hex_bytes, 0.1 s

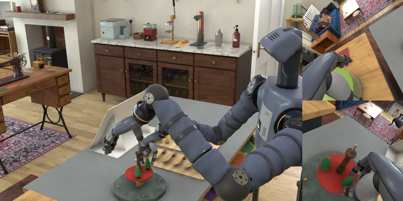R -43 807 1408, -4 98 -21, -94 3 33, 16, tips 16 23 124, 16 64 126, 7 45 63, -10 43 56, -22 42 51. L -89 539 1011, 0 100 0, 94 0 -35, 96, tips 15 12 123, 21 -106 124, 4 -106 125, -13 -107 122, -28 -104 102. Base. Camera 930, -1 35 94, 100 3 0

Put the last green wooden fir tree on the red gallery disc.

80B7FA7BC800800800B4E7F97CC8007FA8448008008008268007FE8108067F2815800800800800800800000800800800800800800800800800800800800800800800800800800
